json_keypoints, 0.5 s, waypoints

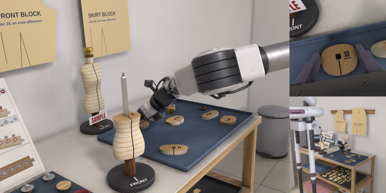R 849 180 783, 69 13 -71, 18 -98 0, 69. Base. Camera 25 830 1213, 74 -61 -30, -65 -76 -5
{"arm": {"points": [766.1, 163.9, 868.0, 841.3, 223.3, 783.1, 857.5, 135.7, 782.9]}, "base": [0.0, 0.0, 0.000]}

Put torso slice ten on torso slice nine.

{"arm": {"points": [761.4, 168.0, 909.5, 837.0, 225.2, 824.6, 852.4, 142.0, 824.5]}, "base": [-0.5, -0.1, 0.000]}
